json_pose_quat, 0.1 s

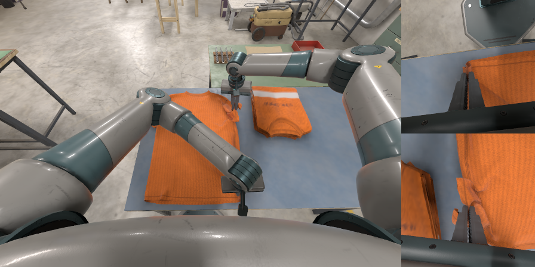R 676 -180 899, 7 -15 -99, 27 95 -13, 4. L 254 -158 861, 1 -17 -98, -1 98 -17, 4. Base. Head 0 57. Camera 126 -2 1501, 54 0 -84, 0 -100 0
{"right": {"position": [0.676, -0.180, 0.899], "rotation": [0.045, 0.133, 0.988, -0.069], "gripper": 0.004}, "left": {"position": [0.254, -0.158, 0.861], "rotation": [0.003, -0.004, 0.996, -0.087], "gripper": 0.004}, "base": [0.000, 0.000, 0.000], "head": [0.000, 0.999]}

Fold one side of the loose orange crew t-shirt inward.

{"right": {"position": [0.675, -0.155, 0.905], "rotation": [0.052, 0.076, 0.992, -0.092], "gripper": 0.001}, "left": {"position": [0.254, -0.143, 0.864], "rotation": [0.002, -0.005, 0.994, -0.112], "gripper": 0.002}}
